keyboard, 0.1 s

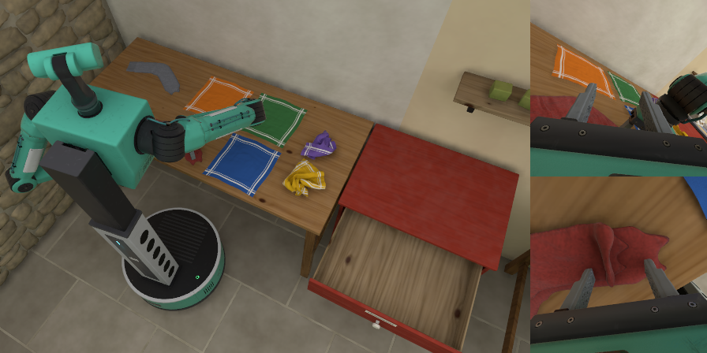R -429 1560 1103, -2 100 1, 49 2 -87, 70. L -600 1416 1164, 79 -2 61, 52 -49 -70, 60. Base. Camera 2385, -3 85 52, 100 4 0

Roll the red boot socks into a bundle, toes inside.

R> f3 s1
